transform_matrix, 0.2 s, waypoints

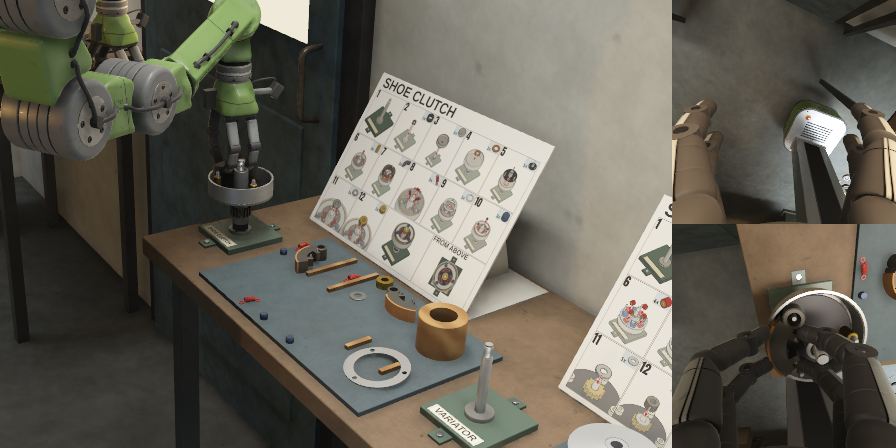R 503 80 131, -1 -1 -100, -11 -99 1, 24, tips 18 -19 146, 18 20 146, -18 19 145, -18 -19 145. L 442 438 168, 0 0 -100, 34 -94 0, 126, tips 18 74 147, 18 -74 147, -18 -74 147, -18 74 147. Base. Camera -272 -1279 762, 54 73 -43, 82 -57 5
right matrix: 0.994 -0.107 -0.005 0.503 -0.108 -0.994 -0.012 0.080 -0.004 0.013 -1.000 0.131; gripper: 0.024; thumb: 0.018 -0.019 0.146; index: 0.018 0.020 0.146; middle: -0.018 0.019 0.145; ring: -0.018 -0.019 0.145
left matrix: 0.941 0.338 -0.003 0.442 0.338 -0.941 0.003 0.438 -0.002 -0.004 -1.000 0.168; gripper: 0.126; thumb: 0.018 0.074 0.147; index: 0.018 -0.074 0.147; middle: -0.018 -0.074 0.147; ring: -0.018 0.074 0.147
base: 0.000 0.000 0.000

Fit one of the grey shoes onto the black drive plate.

right matrix: 0.994 -0.107 -0.004 0.503 -0.107 -0.994 -0.011 0.080 -0.003 0.012 -1.000 0.132; gripper: 0.009; thumb: 0.018 -0.012 0.143; index: 0.018 0.009 0.142; middle: -0.018 0.009 0.142; ring: -0.018 -0.009 0.142
left matrix: 0.941 0.338 -0.003 0.442 0.338 -0.941 0.003 0.439 -0.002 -0.004 -1.000 0.168
